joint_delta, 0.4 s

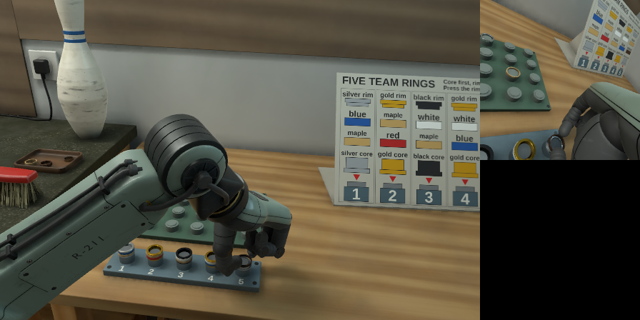R joints 68 5 115 12 -84 -16, 320 -443 33, 1 0 -100, 64 -77 1, 9, tips 22 35 129, 24 74 131, 8 53 78, -13 51 69. Torso joints 661. Camera -110 -392 414, 90 -7 -42, -6 -100 4

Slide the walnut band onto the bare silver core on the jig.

R499497497500505499491t500503499i500497498m500500500r500500500
